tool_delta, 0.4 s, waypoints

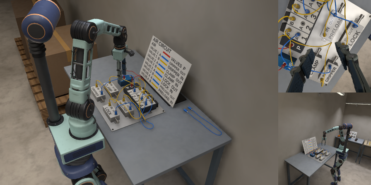R -97 912 1371, 3 100 -2, -33 -1 -94, 54. Base. Camera 1161, 0 61 79, 100 -1 0

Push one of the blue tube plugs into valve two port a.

R613493531501484525485
